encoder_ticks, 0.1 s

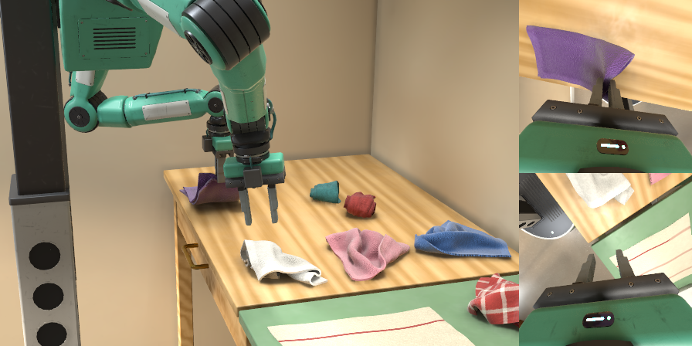R joints 64 78 -119 136 33 -59 8, 291 -350 326, 13 -1 -99, 93 -36 13, 40. L joints -13 16 -25 118 4 -102 29, 327 183 242, 1 10 -100, 0 -100 -10, 11. Torso joints 885. Base. Camera -78 -1681 846, 25 92 -30, 96 -26 0
2775,2935,698,3592,2426,1380,2141,40,1905,2225,1762,3395,2090,884,2378,11,885,0,0,2048

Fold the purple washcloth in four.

2774,2929,699,3595,2424,1371,2148,40,1903,2228,1767,3396,2095,888,2376,9,885,0,-5,2047
